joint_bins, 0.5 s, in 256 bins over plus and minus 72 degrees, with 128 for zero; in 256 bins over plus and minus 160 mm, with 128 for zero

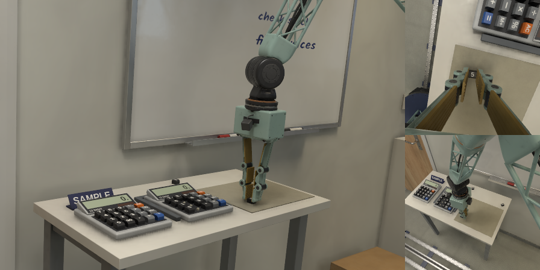R joints 26 48 108 0 25 -31, 700 -333 835, 0 0 -100, 10 -100 0, 19. Torso joints 152. Base. Camera 1763 560 1248, -68 -71 -19, -73 68 8

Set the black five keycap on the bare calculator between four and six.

128 125 125 128 134 137 0 128 128 128 128
